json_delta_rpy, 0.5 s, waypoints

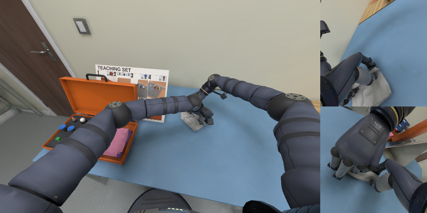R 578 -234 16, 0 1 -100, -32 95 1, 5, tips 16 40 122, 23 60 124, 6 60 123, -10 41 59, -21 40 54. L 485 -270 16, 1 -1 -100, -35 94 -2, 5, tips 16 -41 122, 23 -61 125, 6 -61 124, -10 -41 59, -21 -41 54. Base. Head -3 46. Camera 130 -4 532, 70 -4 -72, -5 -100 0

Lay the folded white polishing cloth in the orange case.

{"right": {"position": {"x": 0.1, "y": -1.4, "z": 15.3}, "rotation": {"roll": -0.2, "pitch": 0.0, "yaw": -0.1}, "grip": 0.00, "thumb": {"thumb_x": 0.1, "thumb_y": 7.2, "thumb_z": -1.9}, "index": {"index_x": 0.0, "index_y": -5.0, "index_z": -1.0}, "middle": {"middle_x": -0.2, "middle_y": -3.0, "middle_z": -1.1}, "ring": {"ring_x": 0.0, "ring_y": 1.4, "ring_z": -2.8}, "little": {"little_x": -0.1, "little_y": 1.3, "little_z": -2.7}}, "left": {"position": {"x": 0.3, "y": -0.2, "z": 16.1}, "rotation": {"roll": 0.1, "pitch": 0.1, "yaw": 0.0}, "grip": 0.00, "thumb": {"thumb_x": 0.9, "thumb_y": -8.3, "thumb_z": -2.8}, "index": {"index_x": 0.1, "index_y": 5.0, "index_z": -1.0}, "middle": {"middle_x": 0.1, "middle_y": 5.8, "middle_z": -0.9}, "ring": {"ring_x": -1.0, "ring_y": -1.2, "ring_z": -2.2}, "little": {"little_x": -0.1, "little_y": -1.2, "little_z": -2.7}}}
